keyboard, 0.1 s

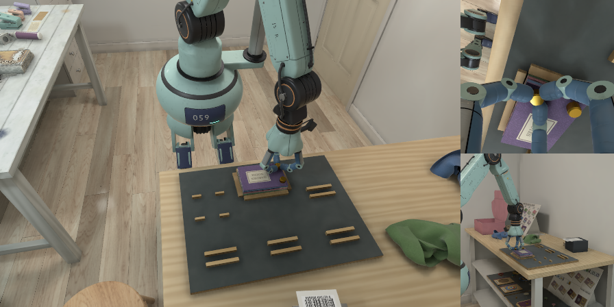R 154 576 507, -1 100 1, 5 1 -100, 11, tips 0 -14 132, 13 4 132, -10 10 132. Base. Camera 615, 3 72 69, 100 -4 0

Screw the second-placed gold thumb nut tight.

> r1 q3 thumb 0 -4 1 index 5 1 2 middle -4 4 2
